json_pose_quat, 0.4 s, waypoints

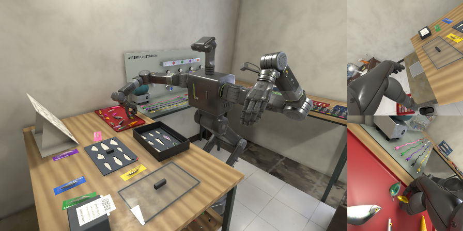R 404 -439 19, 0 0 -100, -98 -18 0, 9, tips 15 31 124, 15 66 125, 6 44 73, -10 40 65, -21 39 58. L 350 491 330, 0 0 -100, -98 -17 0, 96, tips 15 12 123, 21 -106 124, 4 -106 125, -13 -107 122, -28 -104 102. Base. Camera 990 811 625, -58 -71 -41, -78 63 0
{"right": {"position": [0.404, -0.439, 0.019], "rotation": [0.002, -0.769, 0.639, 0.001], "gripper": 0.009, "thumb": [0.015, 0.031, 0.124], "index": [0.015, 0.066, 0.125], "middle": [0.006, 0.044, 0.073], "ring": [-0.010, 0.040, 0.065], "little": [-0.021, 0.039, 0.058]}, "left": {"position": [0.350, 0.491, 0.330], "rotation": [0.000, -0.766, 0.643, -0.001], "gripper": 0.096, "thumb": [0.015, 0.012, 0.123], "index": [0.021, -0.106, 0.124], "middle": [0.004, -0.106, 0.125], "ring": [-0.013, -0.107, 0.122], "little": [-0.028, -0.104, 0.102]}, "base": [0.000, 0.000, 0.000]}

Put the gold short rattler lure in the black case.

{"right": {"position": [0.405, -0.434, 0.047], "gripper": 0.000, "thumb": [0.015, 0.035, 0.124], "index": [0.015, 0.061, 0.124], "middle": [0.006, 0.044, 0.069], "ring": [-0.010, 0.040, 0.061], "little": [-0.020, 0.040, 0.055]}, "left": {"position": [0.351, 0.491, 0.330], "rotation": [-0.001, -0.763, 0.646, -0.003]}}
